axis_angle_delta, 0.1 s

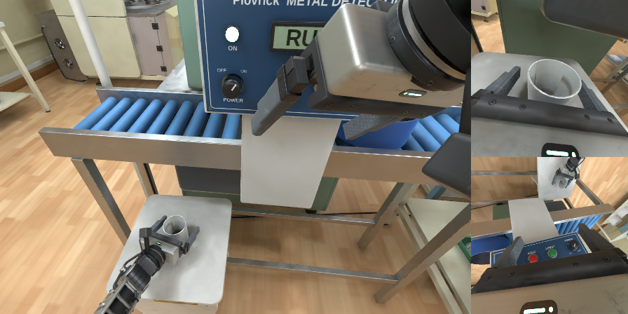R 347 -49 1041, 48 34 -81, -32 93 20, 110. L 524 234 528, 94 -23 -26, -24 -97 0, 110. Camera 124 9 1179, 76 8 -65, 11 -99 0

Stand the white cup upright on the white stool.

right position: 0.0 0.0 0.0; gripper: 11.0
left position: -1.7 0.4 0.2
